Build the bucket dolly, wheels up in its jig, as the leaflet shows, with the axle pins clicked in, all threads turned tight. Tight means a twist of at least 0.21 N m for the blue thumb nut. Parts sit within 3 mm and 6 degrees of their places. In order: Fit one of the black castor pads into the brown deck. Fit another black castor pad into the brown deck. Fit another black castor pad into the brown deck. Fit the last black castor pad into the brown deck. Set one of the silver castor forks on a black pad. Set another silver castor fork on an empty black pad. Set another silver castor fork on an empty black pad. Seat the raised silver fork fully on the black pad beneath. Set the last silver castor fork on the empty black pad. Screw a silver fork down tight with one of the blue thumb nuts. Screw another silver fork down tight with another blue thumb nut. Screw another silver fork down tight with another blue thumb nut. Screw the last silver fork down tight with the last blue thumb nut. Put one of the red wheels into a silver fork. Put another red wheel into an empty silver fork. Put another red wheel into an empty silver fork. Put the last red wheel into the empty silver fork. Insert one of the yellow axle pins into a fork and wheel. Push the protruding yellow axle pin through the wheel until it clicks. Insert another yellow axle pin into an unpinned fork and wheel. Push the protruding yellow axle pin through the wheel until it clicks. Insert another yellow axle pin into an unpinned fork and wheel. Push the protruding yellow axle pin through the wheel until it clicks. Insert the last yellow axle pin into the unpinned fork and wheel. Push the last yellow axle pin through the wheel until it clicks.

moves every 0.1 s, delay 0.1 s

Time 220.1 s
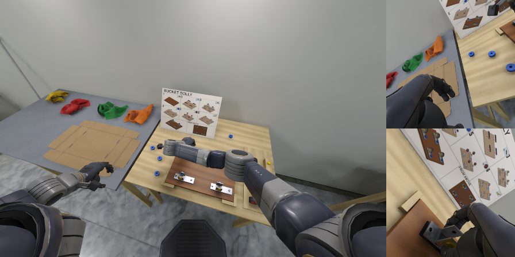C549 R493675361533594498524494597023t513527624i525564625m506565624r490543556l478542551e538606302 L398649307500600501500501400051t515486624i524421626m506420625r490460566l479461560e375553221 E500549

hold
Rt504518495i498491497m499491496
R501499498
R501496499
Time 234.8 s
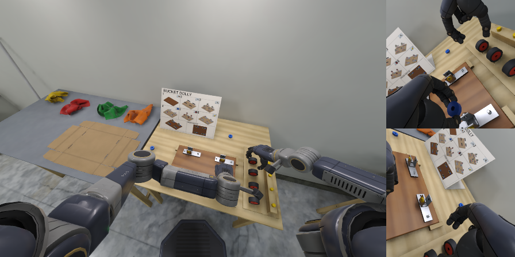C549 R574648327500600500458500591054t514512624i524581625m506581625r490540566l479539560e625564245 L538659305499600500474500404020t515471624i524435625m506437625r490457556l478459551e455608300 E500549

L520537488e520508488
L510531493e511507490
L504521497
L501511499
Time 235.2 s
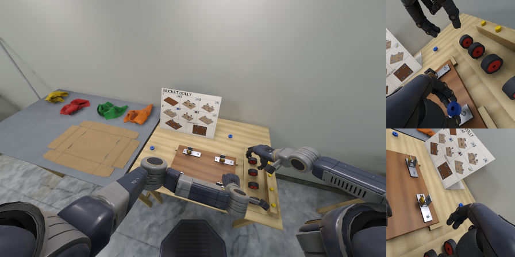C549 R574649327500600500458500591054t514512624i524581625m506581625r490540566l479539560e625564245 L544672302500600500474500404020t515471624i523435625m506437625r490457556l478459551e461611296 E500549

Lt500485496i499508498m500507498
hold
L499499499
hold
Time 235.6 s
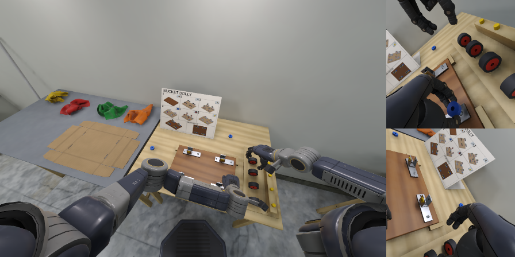C549 R574649327500600500458500591054t514512624i524581625m506581625r490540566l479539560e625564245 L545673302500600500473500404021t515471624i523435626m506436626r490457556l478459551e462611296 E500549

L498500498
L497502498500500499500
L497504498
L498505499
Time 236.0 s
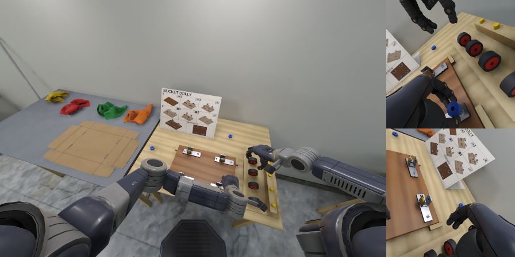C549 R574649327500600500458500591054t514512624i524581625m506581625r490540566l479539560e625564245 L544674301501600500473500404021t515471624i523435626m506436626r490457556l478459551e461612295 E500549

L499506499
L500507499
L500506499
L499503499
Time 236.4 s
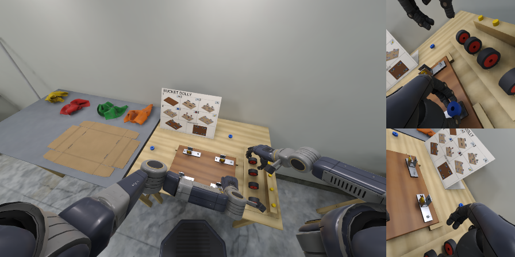C549 R574649327500600500458500591054t514512624i524581625m506581625r490540566l479539560e625564245 L544677301501600500473500404021t515471624i523435626m506436626r490457556l478459551e461613294 E500549

L499501499
Lt501483495i499509497m500508496
Lt501481494i499510497m500509496
Lt502478493i499511496m500510496
Lt501484495i499508497m500507497
L499500498t500494498i500503499m500502499
L499499498t500501500i500499500m500499500
Lt500502500i500498500m500498500
